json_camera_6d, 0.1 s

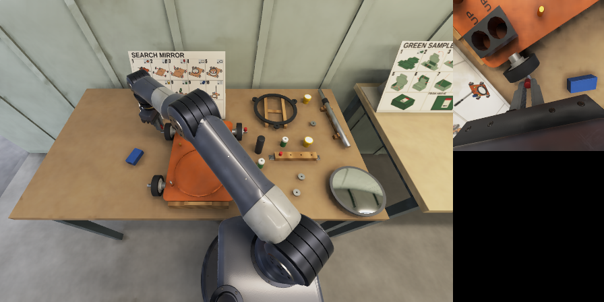R -292 -109 826, -1 55 84, -25 81 -53, 12. Base. Head 0 57. Camera 716, 0 -54 -84
{"arm": {"position": [-0.292, -0.109, 0.826], "rotation": [0.967, 0.216, -0.136, -0.255, 0.807, -0.532], "gripper": 0.012}, "base": [0.000, 0.000, 0.000], "head": [-0.001, 0.996]}

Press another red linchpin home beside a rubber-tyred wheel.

{"arm": {"position": [-0.291, -0.109, 0.827], "rotation": [0.967, 0.214, -0.137, -0.255, 0.808, -0.532], "gripper": 0.000}, "base": [0.000, 0.000, 0.000], "head": [-0.001, 0.995]}
